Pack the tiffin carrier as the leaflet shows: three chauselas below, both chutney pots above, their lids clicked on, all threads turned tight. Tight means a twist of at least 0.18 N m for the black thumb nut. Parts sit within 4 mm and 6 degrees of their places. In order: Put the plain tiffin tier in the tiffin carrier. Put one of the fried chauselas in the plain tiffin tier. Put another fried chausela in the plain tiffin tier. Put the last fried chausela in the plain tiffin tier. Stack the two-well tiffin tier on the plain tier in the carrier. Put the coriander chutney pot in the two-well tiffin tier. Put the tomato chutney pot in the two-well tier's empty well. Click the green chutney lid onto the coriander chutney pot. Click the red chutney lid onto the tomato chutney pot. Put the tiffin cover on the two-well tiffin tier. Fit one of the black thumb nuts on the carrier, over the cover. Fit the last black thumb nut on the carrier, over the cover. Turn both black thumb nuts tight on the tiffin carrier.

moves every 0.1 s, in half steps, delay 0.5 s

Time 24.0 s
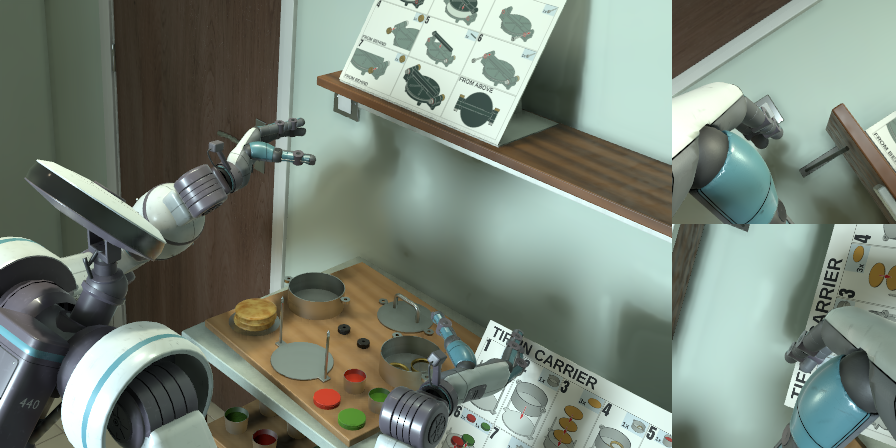C528 R579732604503486599597525501119t521486652i530630654m506630655e509828499 L498702725598491518518510402119t521513652i530370654m506370654e387793736

hold
B496497496
B485491487
B471483475
B460477465
B456475462
B459477464
B468482472
B482489484
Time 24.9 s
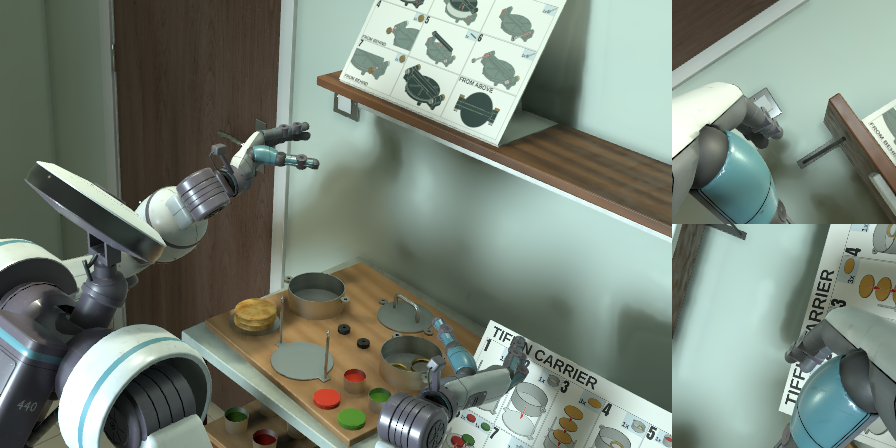C528 R579732596505486599597525498119t521486652i530630654m506630655e507829494 L501703719598491515516510402119t521513652i530370654m506370654e389793733

hold
hold
hold
hold
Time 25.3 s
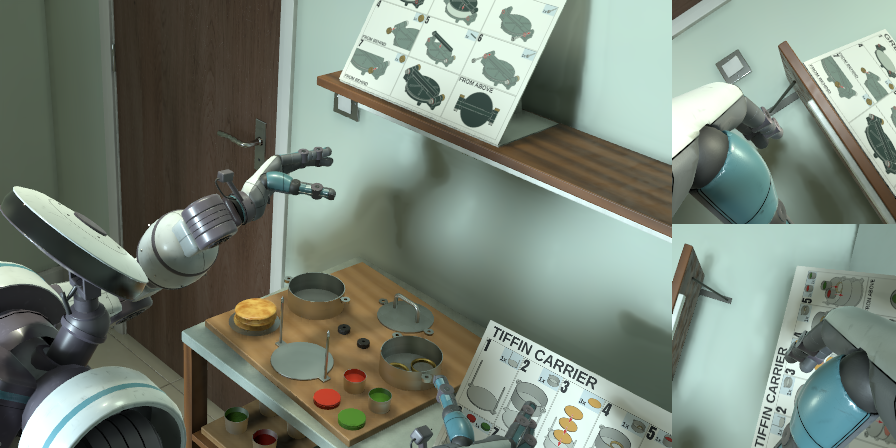C528 R575732552516485598596525488119t521486652i530630654m506630655e493829462 L511701682599491504505511401119t521514652i530370654m506370654e402793712

hold
hold
hold
hold
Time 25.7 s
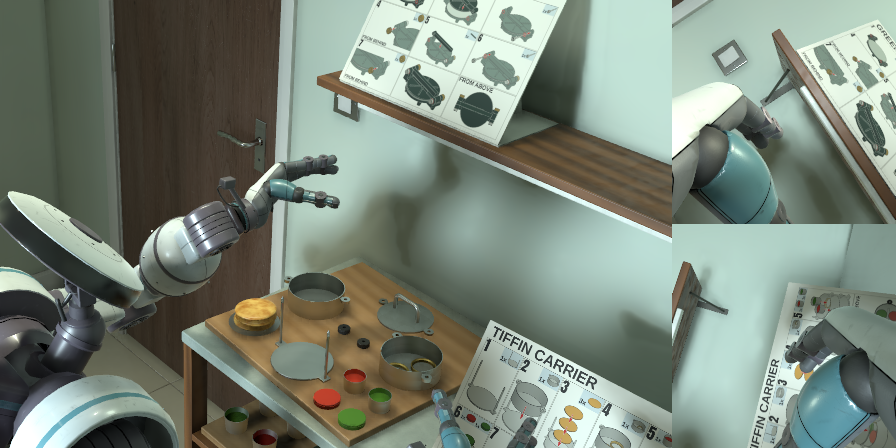C528 R574732547518486597596525486119t521486652i530630654m506630655e489828454 L512702679600491503504510401119t521514652i530370654m506370654e405793706

hold
hold
R500498500 L498496499e509510491
R500488500e502492504 L500488500e534534463
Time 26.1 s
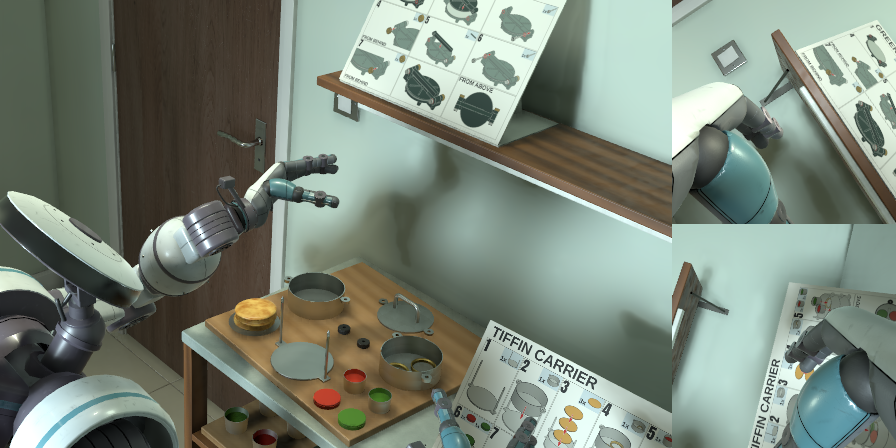C528 R574732547518486597596525486119t521486652i530630654m506630655e489828454 L512701679600491502503511401119t521514652i530370654m506370654e405793707

R498476499e503482507 L501478498e552546437
R500466497e503472507 L500466497e556538424
R500456497e505464506 L498456499e557524423
R498446499501500498500e511456505 L498448499e560510422
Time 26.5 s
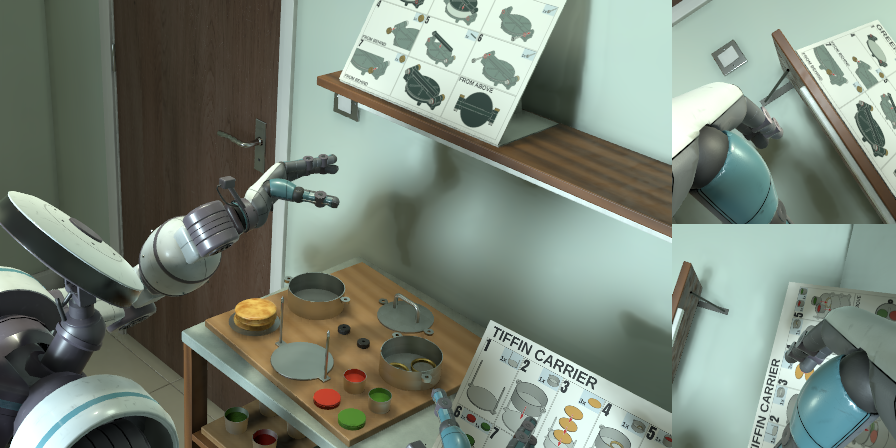C528 R574732547518486597596525486119t521486652i530630654m506630655e489828454 L512701679600491502503511401119t521514652i530370654m506370654e405793707

R499448502e509456504 L500450500e550498433
R500454500e508458503 L501454498e539488442
R500458500e507462505 L501456498e531486449
R500460500e503464507 L500460500501500498500e525484454
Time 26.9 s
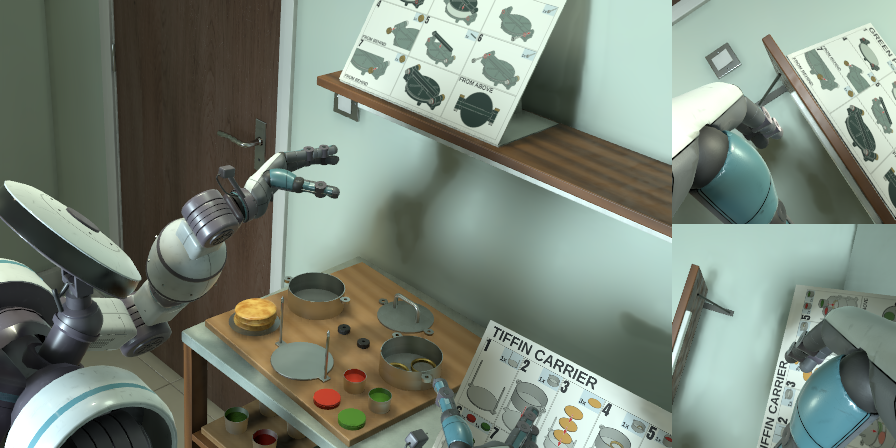C528 R574725546518486597596525486119t521486652i530630654m506630655e490825455 L512695678600491502503511401119t521514652i530370654m506370654e414800695

R499460502e503464507 L500462500e521482456
R499460502e504462505 L500460500e524478456
R500458500e504462505 L500458500e528474454
R501462498e501464506 L500462500e521474456
